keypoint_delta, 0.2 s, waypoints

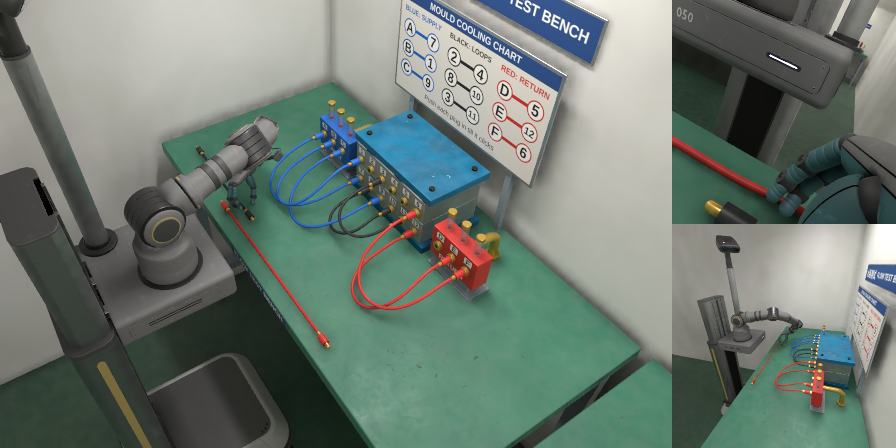R -260 1157 1197, 13 91 -40, -83 -12 -54, 28, tips 13 19 104, 20 59 106, 5 59 106. Base. Camera 1190, 0 72 69, 100 0 0

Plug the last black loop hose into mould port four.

R503520487495501502503502506t500500500i500500500m501500500 B500499500
